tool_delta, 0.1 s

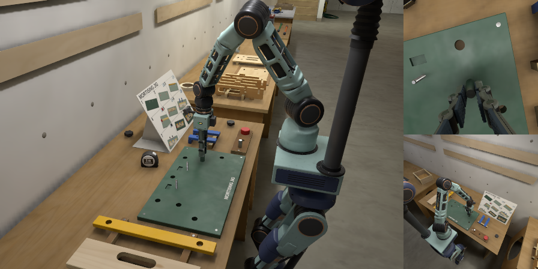R 18 706 1186, 0 100 0, 28 0 96, 18. Base. Camera 1615, 1 47 88, 100 -2 0

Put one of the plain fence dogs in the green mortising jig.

R500500510500500500482 B500500500
